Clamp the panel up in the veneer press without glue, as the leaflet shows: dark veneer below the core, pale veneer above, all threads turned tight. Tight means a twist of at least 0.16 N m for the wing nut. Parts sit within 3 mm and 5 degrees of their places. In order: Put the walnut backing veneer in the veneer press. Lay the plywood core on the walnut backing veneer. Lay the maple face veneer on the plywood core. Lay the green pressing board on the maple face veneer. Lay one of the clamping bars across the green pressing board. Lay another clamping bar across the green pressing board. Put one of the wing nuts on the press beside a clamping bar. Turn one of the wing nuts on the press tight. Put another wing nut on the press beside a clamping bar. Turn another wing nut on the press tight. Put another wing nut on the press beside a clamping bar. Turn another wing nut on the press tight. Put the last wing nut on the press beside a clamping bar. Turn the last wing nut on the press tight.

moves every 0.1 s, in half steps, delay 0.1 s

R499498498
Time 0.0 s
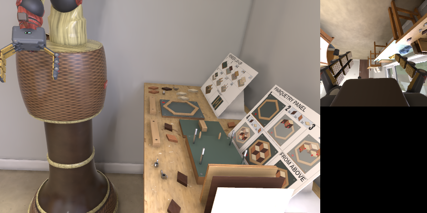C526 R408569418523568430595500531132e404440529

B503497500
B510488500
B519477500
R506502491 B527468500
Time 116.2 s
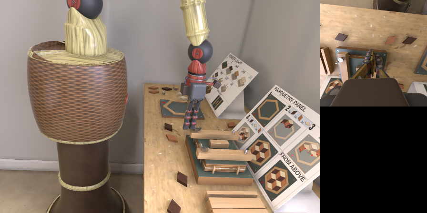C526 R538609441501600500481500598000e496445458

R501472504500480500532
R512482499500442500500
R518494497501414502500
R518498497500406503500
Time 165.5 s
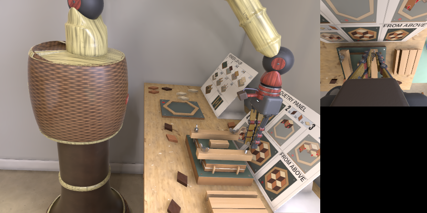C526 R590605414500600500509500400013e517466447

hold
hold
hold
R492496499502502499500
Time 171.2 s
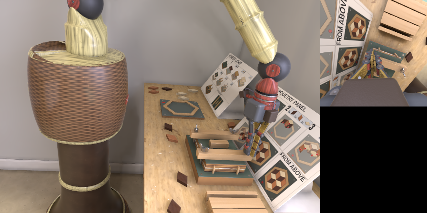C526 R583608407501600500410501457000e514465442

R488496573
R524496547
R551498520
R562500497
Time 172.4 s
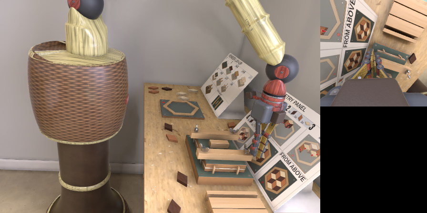C526 R588609405500600500410501457000e517469441

R455498567
R462498581
R490496571
R525498549
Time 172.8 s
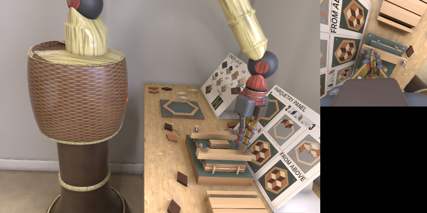C526 R579609415501600500410501457000e513462446

R552498521
R562498497
R557496474
R541496454
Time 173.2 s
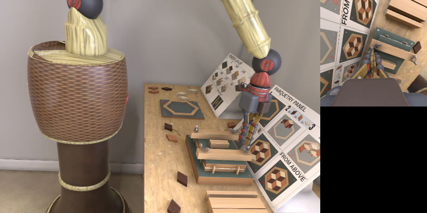C526 R587609421500600500410500457000e518465449

R515496442
R494494437
R470496445
R452496461
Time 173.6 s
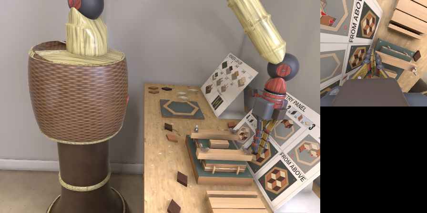C526 R593609410500600500410500457000e519471443

R447496494
R450498536
R457498568
R462498581
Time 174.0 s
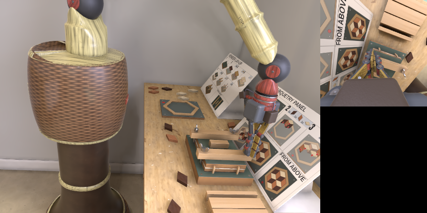C526 R583609407501600500410501457000e515466442

R489496570
R524498547
R550498521
R562498497
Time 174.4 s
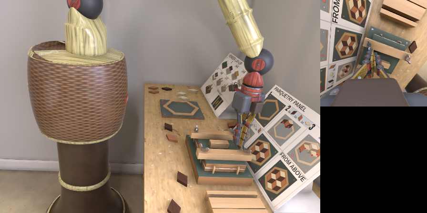C526 R581609420501600499410500457000e515462449

R558496475
R542496455
R515496442
R492494437
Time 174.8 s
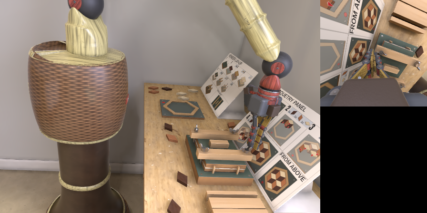C526 R593610416499600500410499457000e520469447

R471496447
R459496463
R462488481
R477476492
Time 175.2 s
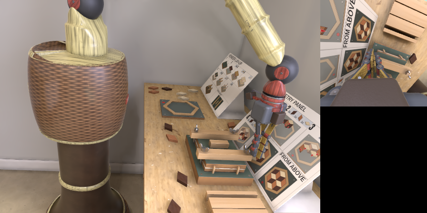C526 R589609405500600500410501457000e517470441

R492472506498478501532
R500482520498436501500
R500494527498406501500
R500496524498396501500
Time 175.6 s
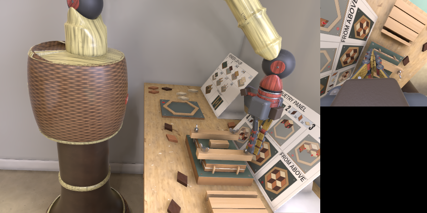C526 R586606405500600500421500439000e515466442

R499494523498396501500
R498494524498396501500
R498496521498396501500
R498496521498396501500
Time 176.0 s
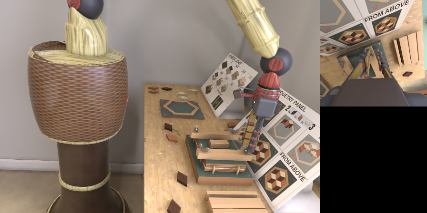C526 R587605410500600500485500401026e516464444

R497496517500410500500
R499496513500436500500
R499496508500464500500
R499496506500484500500
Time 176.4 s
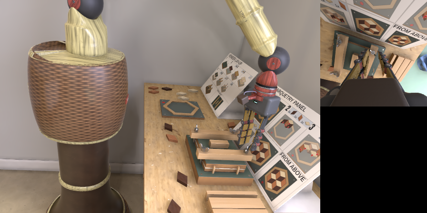C526 R586605413500600500547500412032e516464446

hold
hold
R498496501500484500500
R498498501500466500500
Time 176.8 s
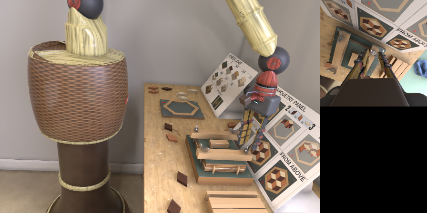C526 R587605414500600500553500415032e516464446

R498500501498454501500
R497502502498450501500
R498512504500460500500
R498520504500476500500
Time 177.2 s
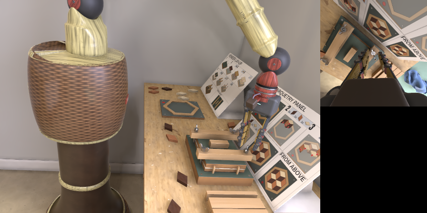C526 R587606413500600500576500435032e516464446

R497522502500490500500
R498516501499496498468
Re498532504
R497500502
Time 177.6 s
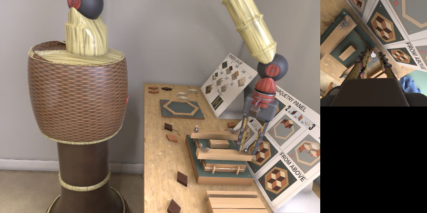C526 R587611414500600500583500444032e518468445

hold
hold
hold
hold
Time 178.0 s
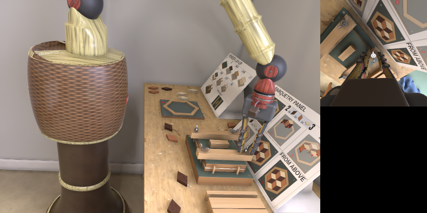C526 R587611414500600500583500444021e517469446

hold
hold
hold
R498496501500506500500
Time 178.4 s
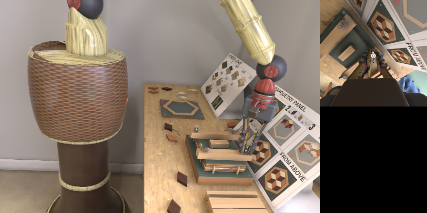C526 R587611414500600500583500444013e517469446

R498496501500540500500
R498496501502576499500
R498496504502592499500
R498496504502594499500
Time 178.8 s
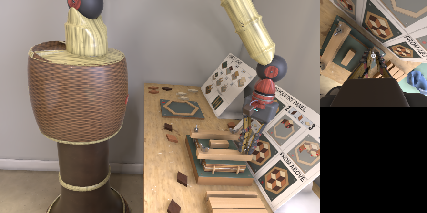C526 R587611413500600500564500423013e517469445

R498496504500594500500
R498496504502596499500
R498496504502596499500
R500496503502592499500
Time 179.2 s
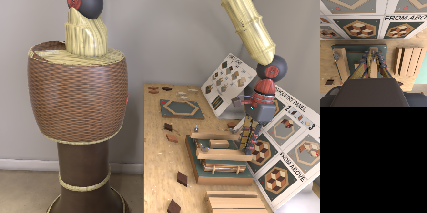C526 R587611413500600500500500400013e517469445

R500496503500570500500
R500494503500546497500
R500494503500524497500
R500494503502512499500
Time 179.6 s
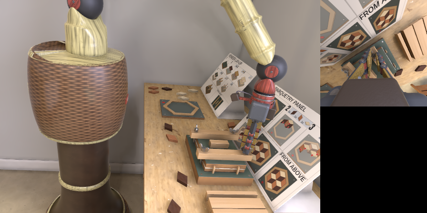C526 R586611414500600499452499412014e517469446

hold
hold
R500494503502504499518
Re500522500
hold
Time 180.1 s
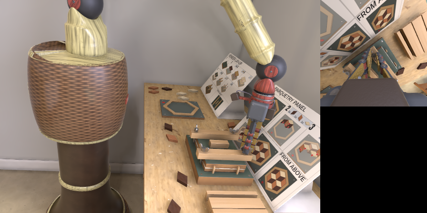C526 R586611414500600499450499414014e517468446

hold
hold
R498496501
hold
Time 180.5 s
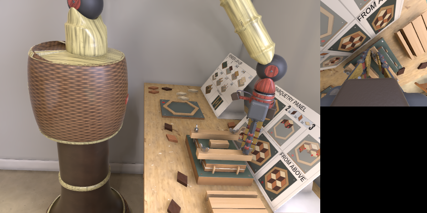C526 R587611414500600499448499414024e517469446

hold
R497492502
R497470502
R494444505499500498500
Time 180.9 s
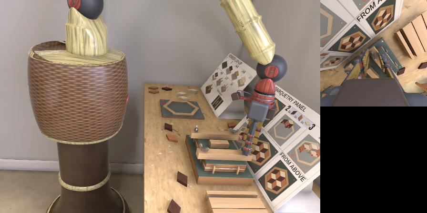C526 R587611414500600500448500415032e516469446

R480418510496500491500
R461408518492500481500
R449406525490500475500
R447416526489500474500
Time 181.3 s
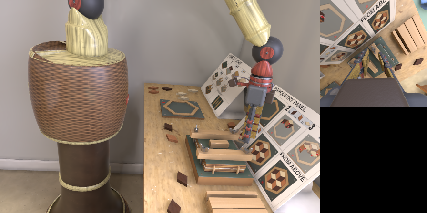C526 R583597415507600496448501415032e507454450

R454432521491500477500
R464448516493500483500
R477462512495500489500
R484474509497500492500
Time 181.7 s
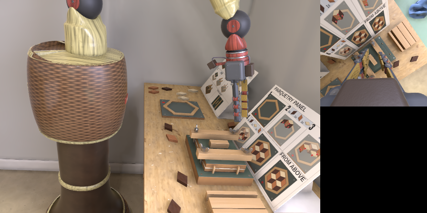C526 R573582419525596489448503415032e491439457

R489486505
R494492502
hold
hold
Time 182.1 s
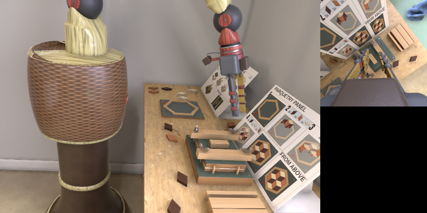C526 R571579421528595487448504415032e487435459

hold
hold
hold
R497496502
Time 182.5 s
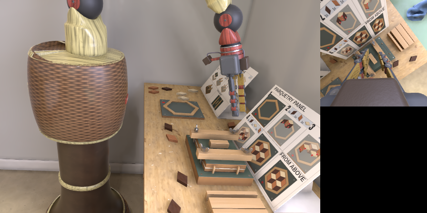C526 R571579420528595488448504415032e487435459

hold
hold
hold
hold
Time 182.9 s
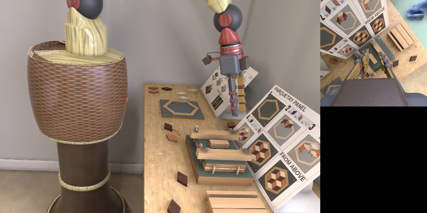C526 R571579421528595488448504415032e487435459

done
